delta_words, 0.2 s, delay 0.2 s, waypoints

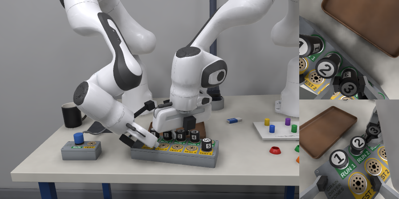R -35 389 845, 61 71 36, 51 0 -86, 80. L 78 378 850, -9 98 19, 90 0 43, 31. Camera 444, -2 29 96, 100 7 0

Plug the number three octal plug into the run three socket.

R down 3 away 1 tipaway 0 open 1 L up 3 near 1 tipaway 0 open 8
